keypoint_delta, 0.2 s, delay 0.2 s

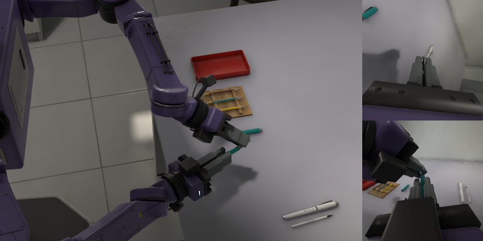R 89 1087 850, 80 0 60, 60 -11 -79, 10. L 133 1079 893, 79 61 -4, 47 -64 -61, 9. Camera 1983, 0 75 66, 100 1 0

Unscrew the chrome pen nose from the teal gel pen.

R500500500514516481486485518 L501499500496506504505495494
